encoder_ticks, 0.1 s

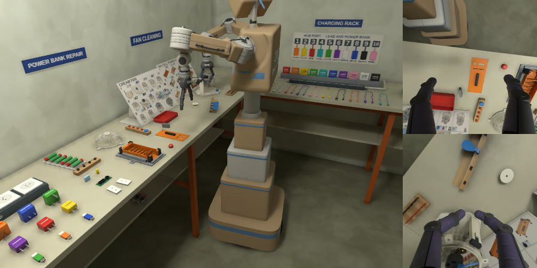R joints 103 42 -117 100 -70 6 111, 392 -319 997, 0 1 -100, 80 60 0, 17, tips 0 -17 146, 0 16 147. L joints 114 43 -115 128 -72 8 82, 315 277 1049, 1 0 -100, 0 100 0, 126, tips 0 75 146, 0 -74 147. Torso joints 615. Base. Camera -251 1601 1587, 31 -84 -46, -94 -33 -4
3220,2523,718,3189,1253,2121,3309,17,0,-17,146,0,16,147,3344,2535,735,3500,1225,2137,2983,126,0,75,146,0,-74,147,615,0,0,2048

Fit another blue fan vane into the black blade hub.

3211,2480,702,3256,1284,2092,3209,16,0,-17,146,0,17,147,3343,2536,734,3500,1226,2134,2983,126,0,75,146,0,-74,147,616,0,0,2048
